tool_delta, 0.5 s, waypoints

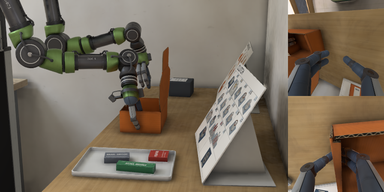R -25 454 1470, 21 98 2, 14 -5 99, 5, tips 0 -11 143, 12 11 145, -12 11 145. L 9 373 1816, 17 89 -42, 30 36 88, 35, tips 0 27 145, 12 -25 147, -12 -26 147. Base. Camera 1367, 0 23 97, 100 1 0

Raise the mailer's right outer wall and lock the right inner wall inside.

R497494428499498510495t500507497i500495498m500497499 L503499498500500500499t500500500m500500500 B500500500
